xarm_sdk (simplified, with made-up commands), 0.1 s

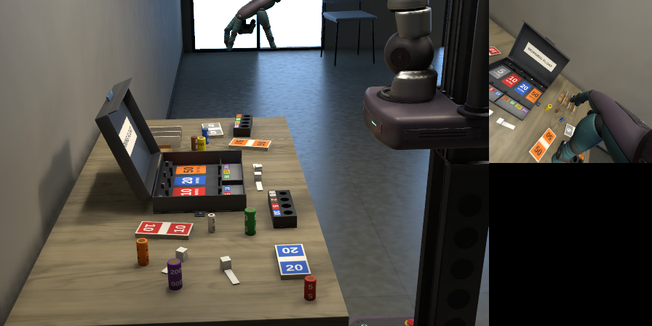R 426 -224 315, 0 0 -100, 100 0 0, 96, tips 15 -12 123, 24 105 124, 6 106 125, -10 39 70, -21 39 61. Base. Camera 529 1523 671, -4 -93 -37, -100 5 -1
arm.set_servo_cartesian([425.6, -223.9, 315.0, -179.9, 0.0, 89.7])
arm.set_gripper_position(850)
arm.move_thumb(15.0, -12.3, 123.0)
arm.move_index(24.0, 105.4, 124.4)
arm.move_middle(6.1, 106.3, 125.3)
arm.move_ring(-10.1, 39.5, 69.8)
arm.move_little(-21.4, 38.6, 61.0)
base.move(0.0, 0.0, 0.0)

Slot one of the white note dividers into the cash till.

arm.set_servo_cartesian([443.6, -234.0, 304.7, -179.9, 0.0, 83.2])
arm.move_thumb(14.9, -12.0, 123.1)
arm.move_index(24.0, 105.4, 124.3)
arm.move_middle(5.9, 106.3, 125.3)
arm.move_ring(-9.3, 39.3, 68.4)
arm.move_little(-21.4, 38.6, 59.2)
base.move(-0.2, 0.1, 0.0)
